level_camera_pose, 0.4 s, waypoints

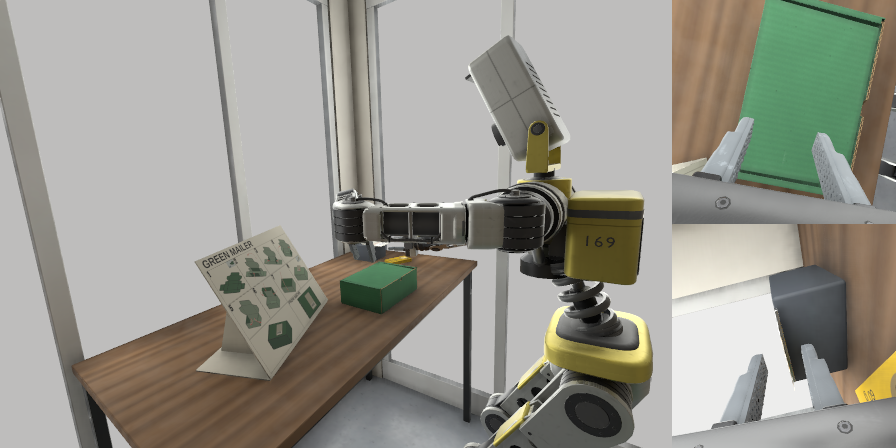R 234 361 1463, -88 7 46, 6 100 -3, 33. L 74 288 1015, 21 93 29, 77 2 -64, 56. Base. Camera 438, -1 17 99, 100 7 0
R558590616412507546506600497033 L519572504521593529577502436056 B500500500

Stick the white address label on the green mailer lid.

R554591618412507546506600497027 L515571505527591532576500435044
